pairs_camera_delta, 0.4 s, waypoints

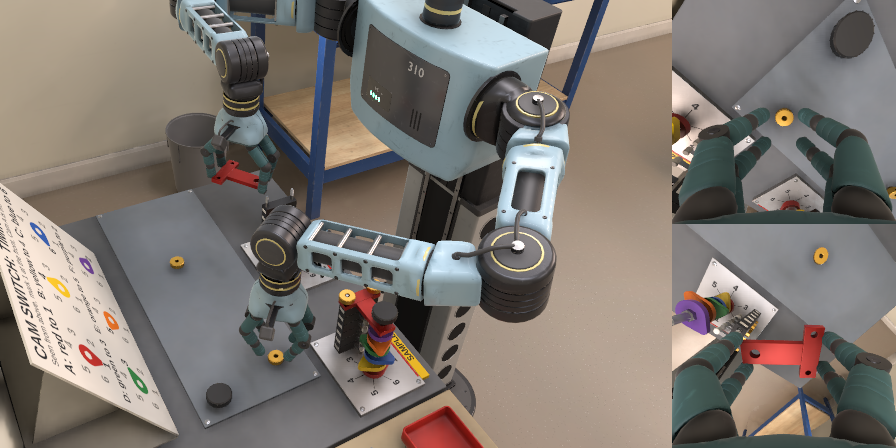R -170 -91 1193, -10 75 65, -94 -29 19, 81, tips 19 -51 131, 19 47 131, -19 45 131, -19 -44 131. L -92 184 1047, -9 75 65, -98 -17 6, 28, tips 19 22 131, 19 -22 132, -19 -23 132, -19 22 131. Camera 887, 9 -75 -65

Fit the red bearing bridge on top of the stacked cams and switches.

R: position x=+83 y=+24 z=-36 rotation rx=-3.2 ry=+24.5 rz=+20.7 grip=-14 thumb thumb_x=+0 thumb_y=+8 thumb_z=+0 index index_x=+0 index_y=-7 index_z=+1 middle middle_x=+0 middle_y=-7 middle_z=+1 ring ring_x=+0 ring_y=+2 ring_z=+0 | L: position x=+0 y=+1 z=+0 rotation rx=-0.1 ry=-0.2 rz=+0.1 grip=+1 thumb thumb_x=+0 thumb_y=+0 thumb_z=+0 index index_x=+0 index_y=+0 index_z=+0 middle middle_x=+0 middle_y=+0 middle_z=+0 ring ring_x=+0 ring_y=+0 ring_z=+0
